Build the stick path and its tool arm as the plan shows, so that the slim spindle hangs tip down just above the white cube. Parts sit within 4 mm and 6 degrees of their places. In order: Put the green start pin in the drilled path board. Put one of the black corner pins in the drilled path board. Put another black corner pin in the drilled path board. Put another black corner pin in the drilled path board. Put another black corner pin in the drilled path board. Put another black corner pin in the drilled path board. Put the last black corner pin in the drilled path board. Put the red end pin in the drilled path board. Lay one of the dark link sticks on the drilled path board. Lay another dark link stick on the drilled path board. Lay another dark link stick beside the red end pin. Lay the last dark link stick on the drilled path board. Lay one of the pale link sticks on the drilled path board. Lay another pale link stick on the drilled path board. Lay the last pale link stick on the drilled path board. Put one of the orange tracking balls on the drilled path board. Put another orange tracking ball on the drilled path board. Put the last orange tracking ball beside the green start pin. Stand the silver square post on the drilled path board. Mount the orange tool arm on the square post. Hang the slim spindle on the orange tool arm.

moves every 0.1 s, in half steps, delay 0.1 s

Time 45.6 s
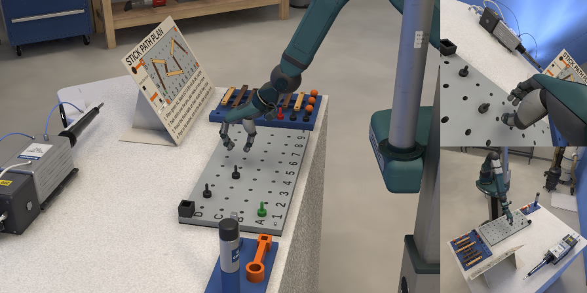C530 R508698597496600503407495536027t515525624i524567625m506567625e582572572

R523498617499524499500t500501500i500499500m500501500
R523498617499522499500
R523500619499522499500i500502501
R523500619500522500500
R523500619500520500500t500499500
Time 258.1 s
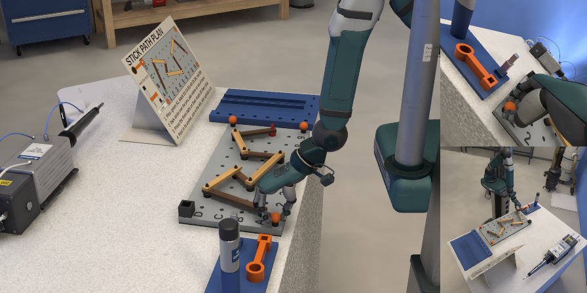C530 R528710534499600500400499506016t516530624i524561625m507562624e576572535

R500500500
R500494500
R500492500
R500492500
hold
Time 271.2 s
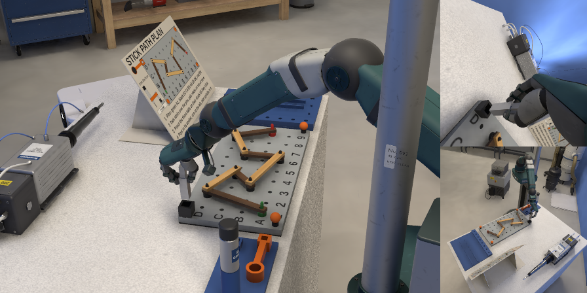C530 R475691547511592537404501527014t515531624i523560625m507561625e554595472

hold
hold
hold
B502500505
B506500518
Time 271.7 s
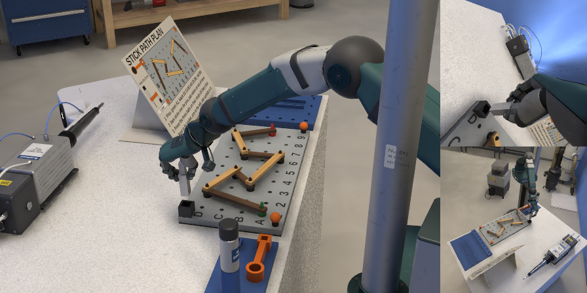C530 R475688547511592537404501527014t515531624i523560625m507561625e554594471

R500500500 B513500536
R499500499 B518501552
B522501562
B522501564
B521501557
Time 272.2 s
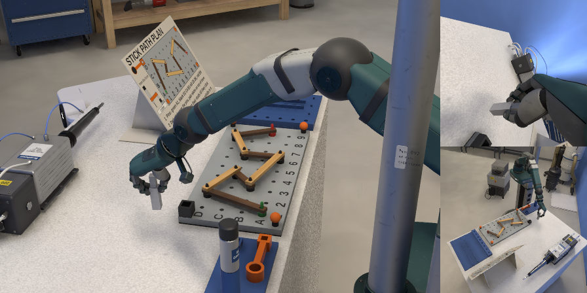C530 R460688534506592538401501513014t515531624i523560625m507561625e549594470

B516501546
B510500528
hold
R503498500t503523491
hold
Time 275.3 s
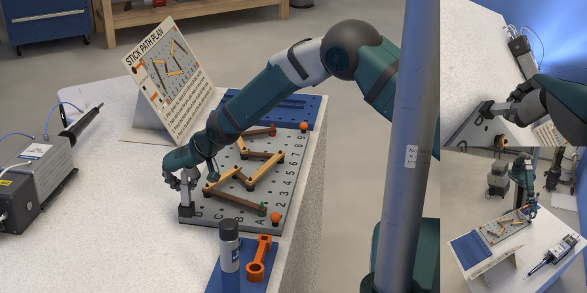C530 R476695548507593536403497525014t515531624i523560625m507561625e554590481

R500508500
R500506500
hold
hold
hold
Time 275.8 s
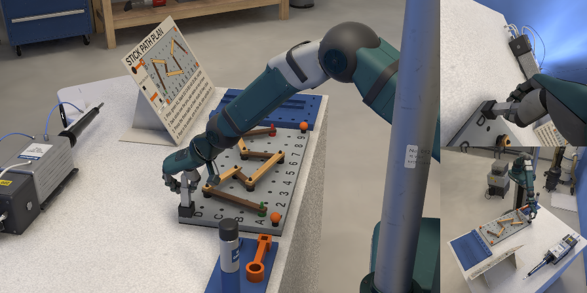C530 R476697547507593536403498525014t515531624i523560625m507561625e554591482

R500510500
R500520500
R500526500
R501524499
R501516499
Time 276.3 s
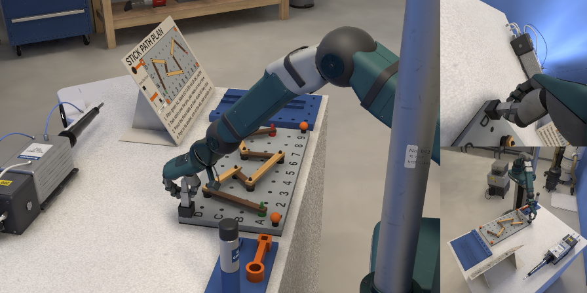C530 R476702548507593536403498525014t515531624i523560625m507561625e553594482

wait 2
Rt502518494i499491496m499491496
Rt501506499i500497499m500497499
Rt500499500i500501500m500501500
Rt500497500i500503500m500503500
Rt500495500i499505500m500505500
Rt500495500i500507500m500506500
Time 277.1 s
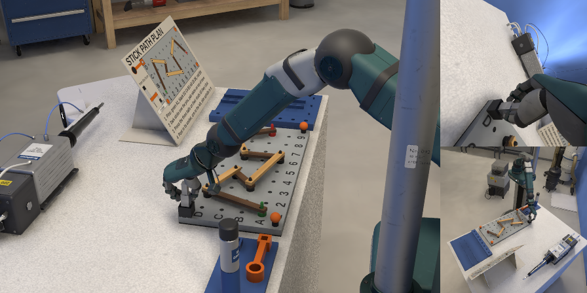C530 R476703547507593536403497525018t515529624i523562625m507563625e552595483

Rt500497500i500505500
Rm500502500
R500496500
R500478500
R503454500
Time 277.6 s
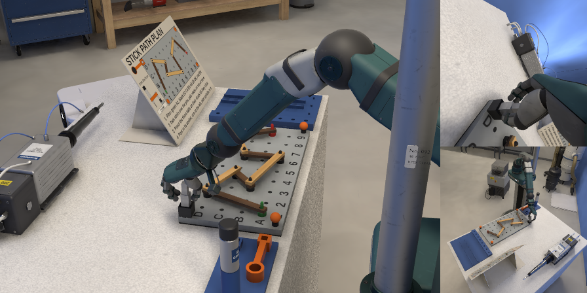C530 R476703547507593536403497525028t515525624i523569625m507568625e552595483

R511432494
R523424483t500494500i500506500m500506500
R549446464
R577478446501500499500
R591496437
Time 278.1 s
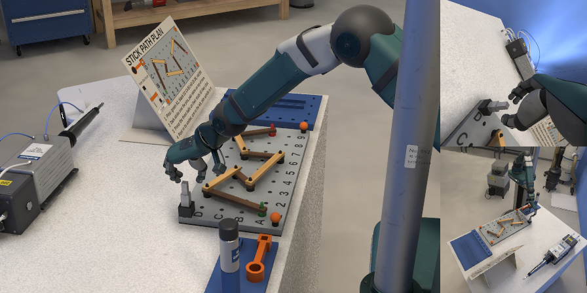C530 R481688544507593536403497525036t515521624i523573625m507573625e558582478

R592500435500500497500
R592504435
R594508437500500497500
R592520438500500497500
R585534443498500496500
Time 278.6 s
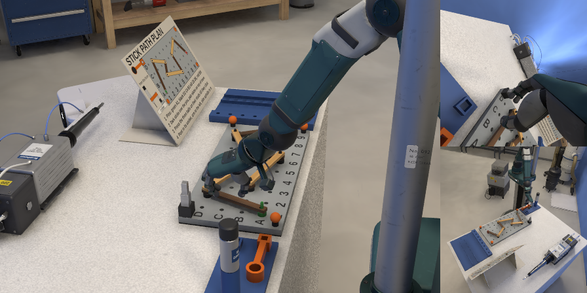C530 R502688528507593537403498525040t515519624i523575625m507574625e570568469

R570550453
R550558467500500497500
R528554482
R512544492
R504532498
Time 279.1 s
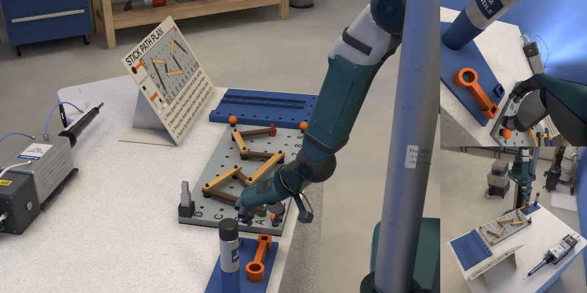C530 R520700516509592538403500524040t515519624i523575625m507574625e569568470

R501520499
R500510500
R500506500
hold
hold
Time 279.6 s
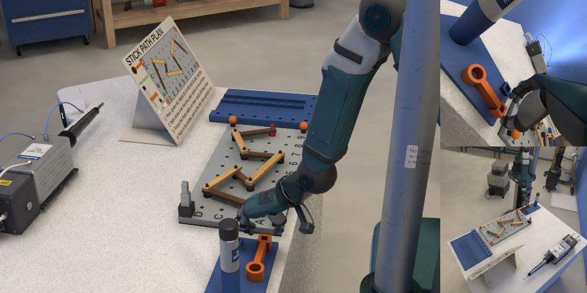C530 R521705516509592537403500525040t515519624i523575625m507574625e567572473

hold
R500516500
R500532500
R500536500
R500532500
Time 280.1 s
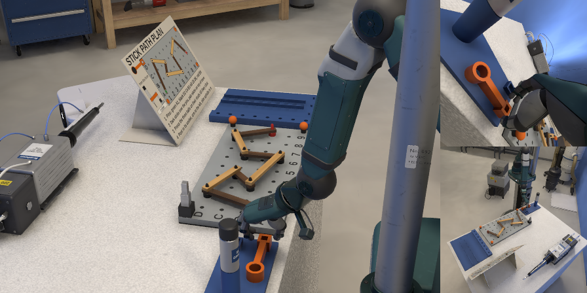C530 R521710516509592537403500525040t515519624i523575625m507574625e565574475

R501520499
R500510500
hold
hold
Rt500504501i500496500m500495500
hold
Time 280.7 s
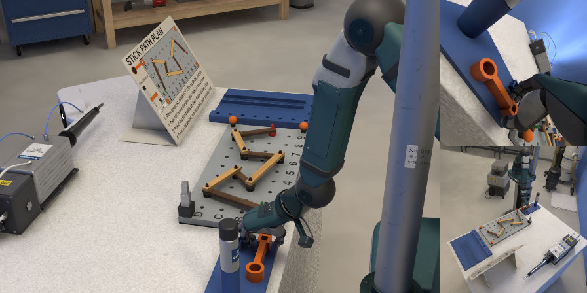C530 R520713516509592537403500525040t515519624i523575625m507574625e562578477

Rt500504500i500496500m500495500
Rt500505500i500496500m500495500
Rt500505500i500496500m500495500
Ri500496500m500495500
Rt500499500i500496500m499500500
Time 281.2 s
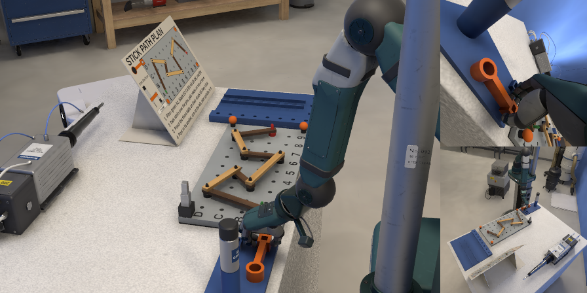C530 R520713516509592537403500525027t515526625i523568625m507567625e562578477

Rt500499500i500496500
Rt501506499i500499500m500497499
Rt502517496i500495499m500492498
Rt503526492i499491497m500488496
Rt503527491i498488496m499487495
Rt502527491i498487496m499486495
hold
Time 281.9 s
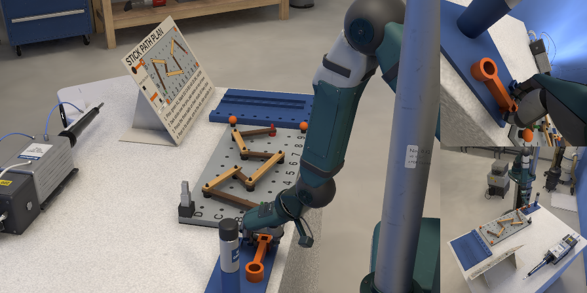C530 R520713516509592537403500525022t515528624i524565625m506565625e562578477

Ri499488496
Rm500487494
hold
R501496499
R501478499
R500454500
R501424499
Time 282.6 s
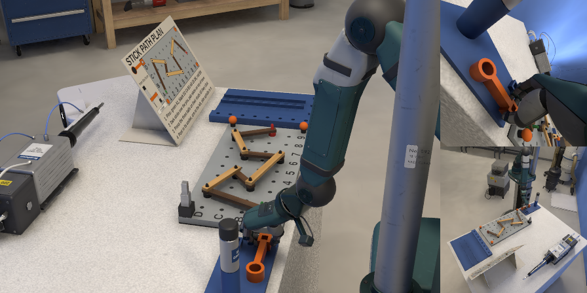C530 R520712516509592537403500525022t515528625i524565625m507565625e563577476

R501402499
R500396500
R500404500
R500424500
R500446500
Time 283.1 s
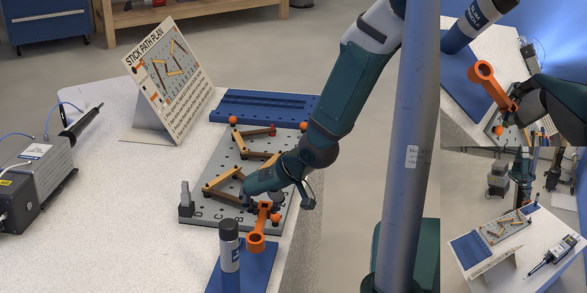C530 R521689516509592538403500524022t515528625i524565625m507565625e577562464

R500472500
hold
hold
hold
R481498512
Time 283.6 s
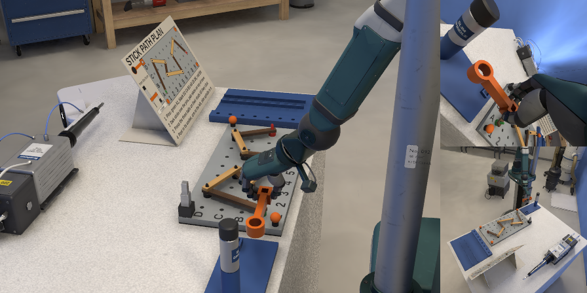C530 R521682516509592537403500525022t515528625i524565625m507565625e581558460

R459498527497500500500
R434500545
R419500556496502502500
R408500562
R405498565
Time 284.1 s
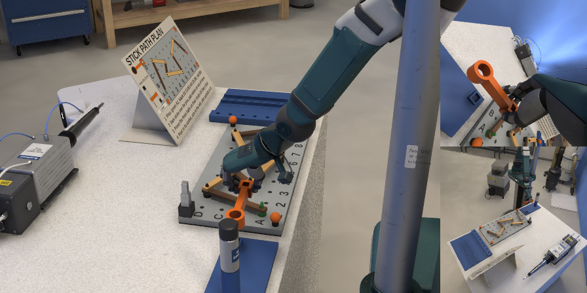C530 R509682524510593536403500525022t515528625i524565625m507565625e575563465

R402498565497500503500
R404498563497502503500
R410498559
R419500553499500501500
R442508536
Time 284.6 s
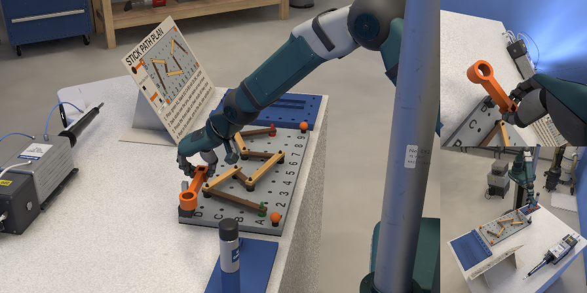C530 R484682541509594533404501526022t515528625i524565625m507565625e562577475

R465518520t503527490
R485518508500500503500
R494514500
R499510499
R500508497
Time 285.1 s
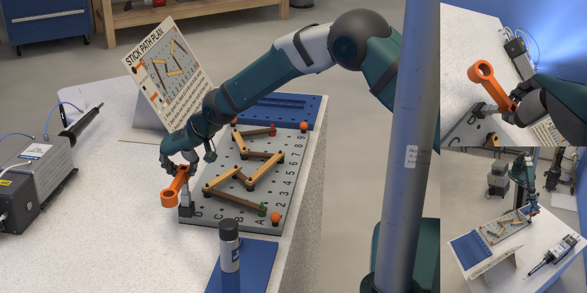C530 R476686547509594533404500527022t516528624i524565625m507565625e556586479

hold
hold
hold
R500500497
R500502497499498499500
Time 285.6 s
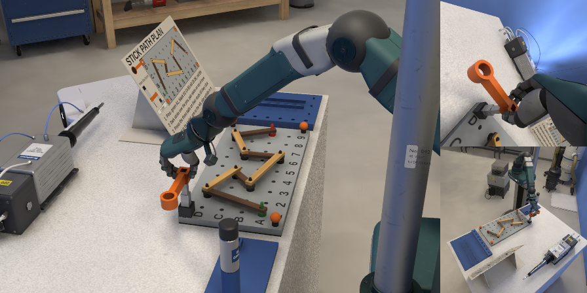C530 R476687547509594533404500526022t516528624i524565625m507565625e556586479

R500506497
R500508497
R500510497
R499508499
R500508500
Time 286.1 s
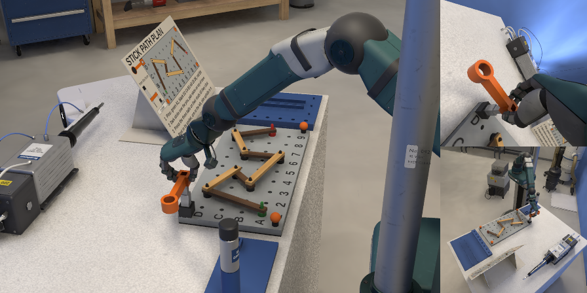C530 R476689547510594533403501526022t516528624i524565625m507565625e556587480

R500508500
hold
hold
hold
R500512497
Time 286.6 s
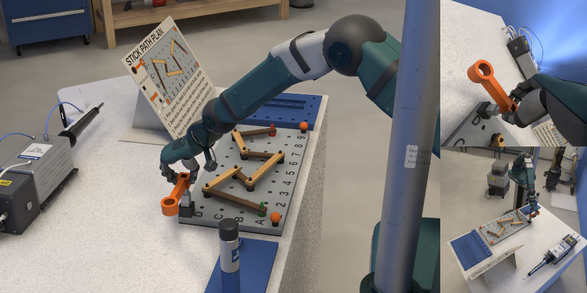C530 R476690547509594533403501526022t516528624i524565625m507565625e555588480

R500524497
R500528497
R500524500
R501516499
hold
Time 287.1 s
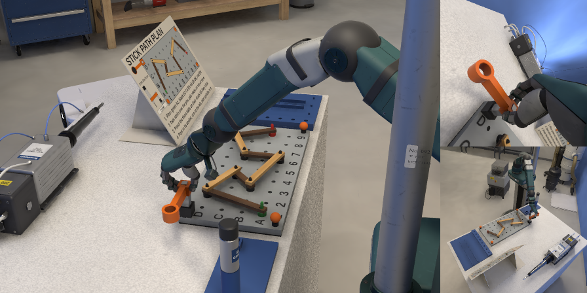C530 R476696547509594533403501526022t515528624i524565625m507565625e554591481

hold
R501502499500500500500t502514497i499494499m499493498
Rt501500500i500499500m500499500
Rt500498500i500502500m500502500
Rt500496500i500504500m500504500
R500502500t500492500i500509500m500509500
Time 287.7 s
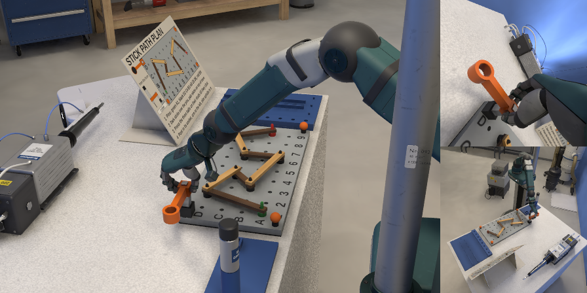C530 R476696547509594533403500526026t515526625i524567625m507567625e554591481

Ri500509500m500509500
Rt500495500i500504500m500505500
Rt500499500
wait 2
R500488500
R500466500
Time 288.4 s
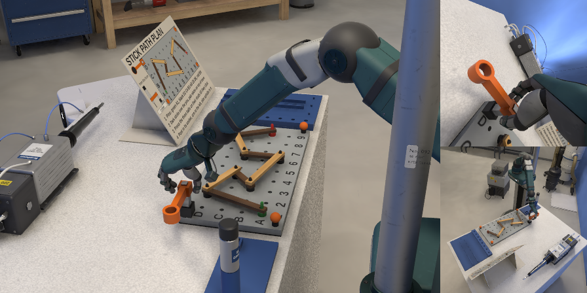C530 R476697547509594533403501526041t515519625i524574625m507575625e553591481

R501438496
R505414491
R509400478496502502500
R514400464494504503500
R522410447492504503500t500497500i500503500m499502500
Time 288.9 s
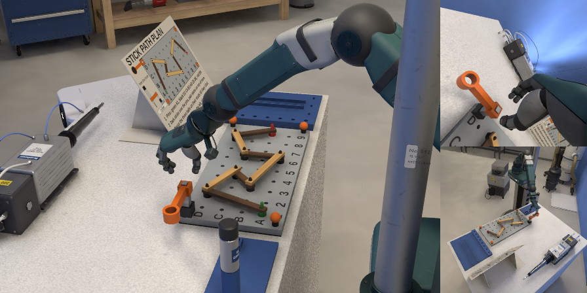C530 R476682545509594533403500526040t515519625i524574625m507575625e558581477

R528422428489506503500
R535440412487506505500
R537458404487508505500m500501500
R538474399485508505500
R540486395485506505500
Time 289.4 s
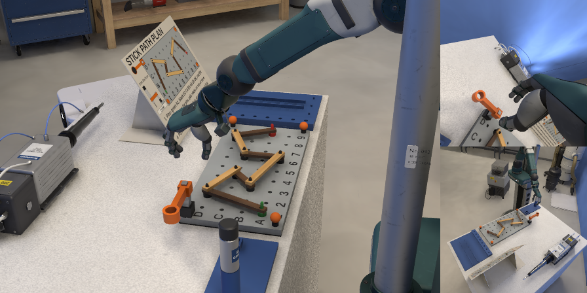C530 R484661525506597524405498531045t515516625i524577625m506577625e571564463

R539494392485506505500
R539498392485506505500
R538500391483504504500
R538502391485504502500
R535502397485502502500
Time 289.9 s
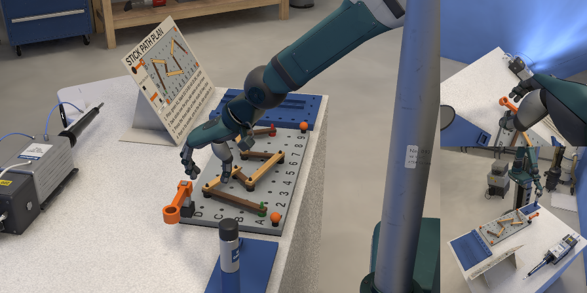C530 R493659500502599512407497537046t515516625i524577625m506577625e583555450

R533502405487502502500
R527508424489500500500
R516516447492500500500
R506522470
R501520487
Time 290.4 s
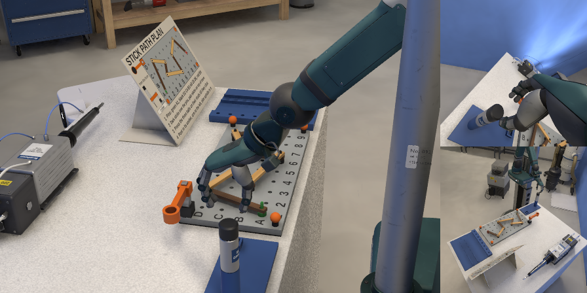C530 R502661476500600501408500538046t515516625i524577625m506577625e592551442

R501514496
R500508497
R499506499
hold
R500500500
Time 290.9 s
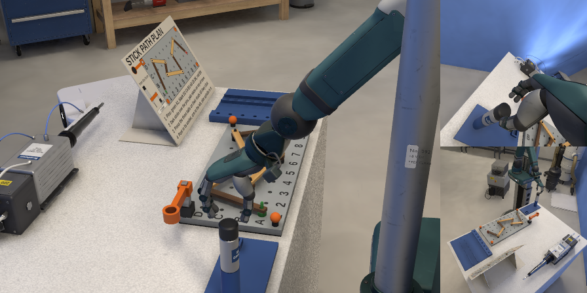C530 R502664475500600500407500538046t515516625i524577625m506577625e590552443

hold
hold
R500514503
R499530504
R497538503
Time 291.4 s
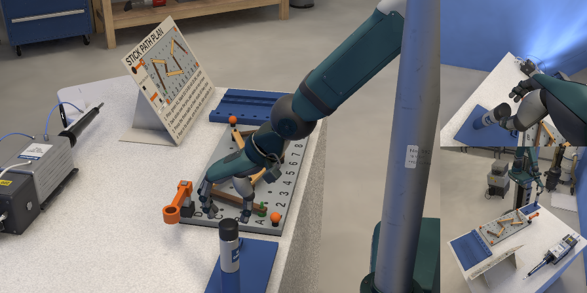C530 R502665475500600500407500538046t515516625i524577625m506577625e589552443

R499534501
R500522500
R501510501
hold
hold
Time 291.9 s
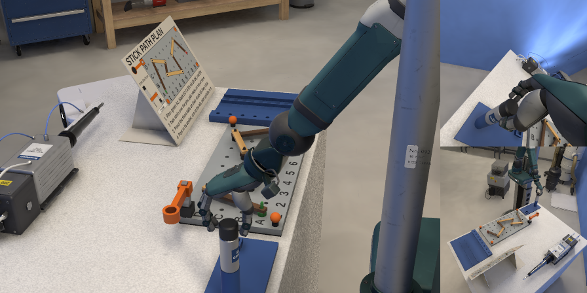C530 R502672475500600500408500538046t515516625i524577625m506577625e584554445

Rt500506500i500495500m500495500
hold
Rt500506500i500495500m500495500
Rt500505500i500495500m500495500
Rt500500499i500495500m500495500
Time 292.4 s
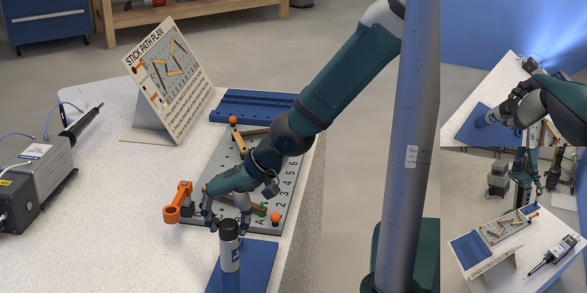C530 R502672475500600500408500538035t515522625i524572625m506572625e584554446

Ri500495500m500495500
R500502500i500499500m500498500
Rt501512498i499496499m500497499
R501500499t502523495i499492498m500493497
Rt502529492i498488496m500489495
